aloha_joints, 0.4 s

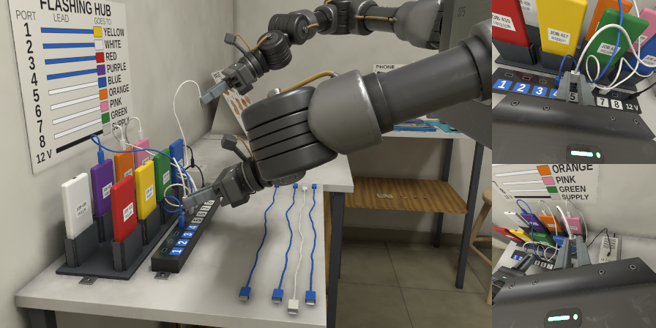R joints 102 58 -109 117 -30 -30 -65, 637 -277 254, 79 29 -54, 34 -94 0, 11. L joints 70 2 -103 88 -28 -81 -50, 624 -45 76, 90 -4 -43, -5 -100 0, 15. Torso joints 693. Base. Camera 416 777 394, 11 -95 -28, -99 -11 0
[1.218, 0.041, -1.798, 1.540, -0.494, -1.420, -0.867, 0.13, 1.787, 1.007, -1.897, 2.048, -0.528, -0.532, -1.127, 0.10, 0.693, 0.000, 0.000, 0.000]

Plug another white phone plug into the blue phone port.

[1.226, 0.000, -1.870, 1.481, -0.451, -1.396, -0.839, 0.00, 1.787, 1.006, -1.897, 2.048, -0.529, -0.532, -1.127, 0.00, 0.693, 0.000, 0.000, 0.000]
